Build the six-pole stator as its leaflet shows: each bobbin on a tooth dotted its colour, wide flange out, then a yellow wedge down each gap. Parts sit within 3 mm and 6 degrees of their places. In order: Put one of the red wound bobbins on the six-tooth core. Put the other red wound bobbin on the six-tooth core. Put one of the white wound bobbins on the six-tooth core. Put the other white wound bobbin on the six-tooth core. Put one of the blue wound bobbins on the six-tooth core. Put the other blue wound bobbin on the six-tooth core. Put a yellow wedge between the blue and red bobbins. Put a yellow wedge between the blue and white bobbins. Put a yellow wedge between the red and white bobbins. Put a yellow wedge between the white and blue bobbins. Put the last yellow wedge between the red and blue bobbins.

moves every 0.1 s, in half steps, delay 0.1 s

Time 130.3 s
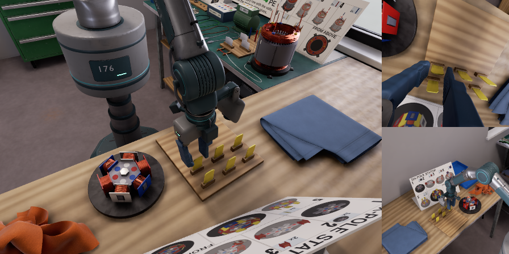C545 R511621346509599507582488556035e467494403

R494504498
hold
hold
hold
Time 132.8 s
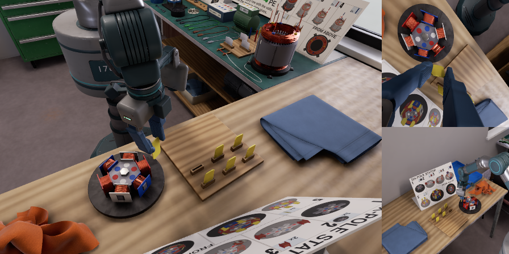C545 R480601342506599510546489588029e448477405

R381496488499450503500
R390502489499458502500
R402512491500466502500
R431522495500476502500
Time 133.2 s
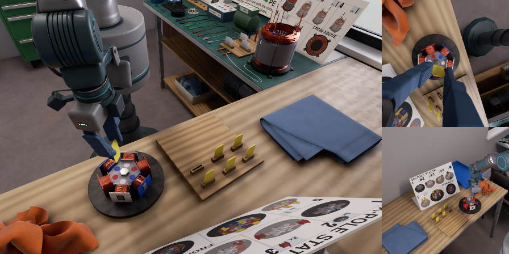C545 R456601340501599511513489599029e437475404

R458530497500486502500
R482530499498494502500
R494524500
R500514502
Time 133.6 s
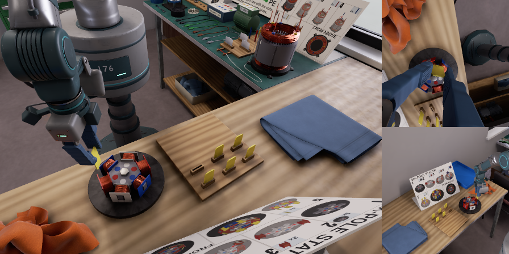C545 R445607339500599511501489599029e433478400

R502506504500498500500
hold
R500498502500500500500
hold
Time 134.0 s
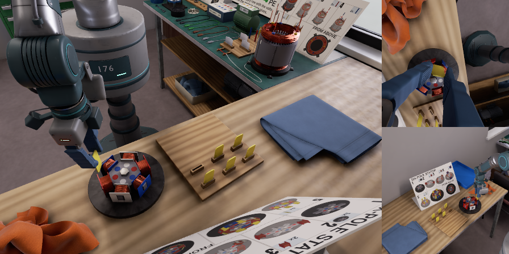C545 R445610339499599511500489599029e433479400

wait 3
R502498502
hold
R502498504
R502496504
hold
